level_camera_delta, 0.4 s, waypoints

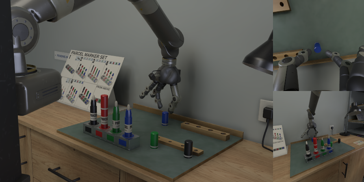R 130 383 1364, -3 100 5, -60 -6 80, 45, tips 0 -35 176, 30 125 157, 0 33 178, -30 122 159. Base. Camera 480, 0 23 97, 100 -2 0

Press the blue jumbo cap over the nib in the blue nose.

R500528500500500500486t500508500i500500500m500492500r500502498 B500500500
